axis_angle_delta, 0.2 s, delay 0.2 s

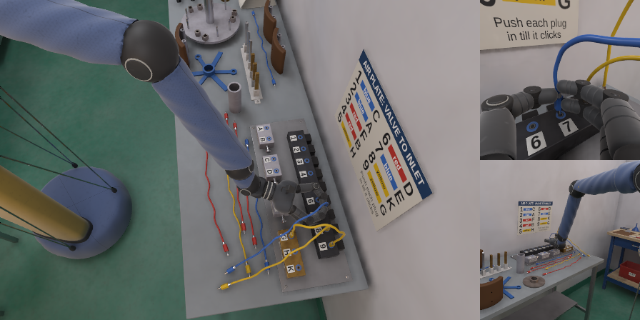R -20 -1281 93, -9 -99 -15, -99 10 -10, 1, tips 0 -15 159, 15 4 161, -15 13 161. Base. Camera -387 -1088 1041, 46 11 -88, 20 -98 -1

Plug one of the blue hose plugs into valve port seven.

position: 0.1 0.0 0.2; rotation: 0.79 0.26 0.55 0.5; gripper: 0.0; thumb: 0.0 0.5 -0.3; index: 0.0 -0.6 -0.3; middle: 0.0 -0.6 -0.3
base: 0.0 0.0 0.0
